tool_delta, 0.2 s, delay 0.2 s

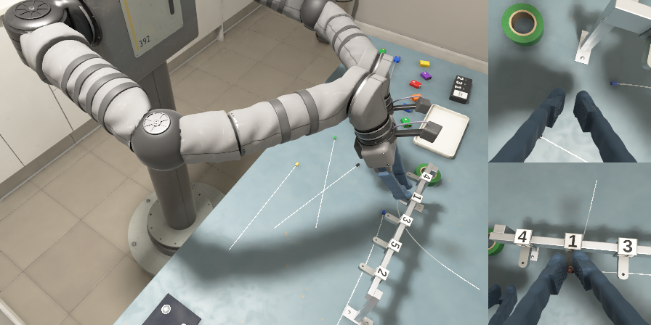R 326 599 417, 52 83 -19, -34 0 -94, 8. L 346 674 542, 33 91 -26, -49 -7 -87, 12. Camera 750, 0 78 63, 100 0 0

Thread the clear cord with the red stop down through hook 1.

R506501492500500500512 L500500500
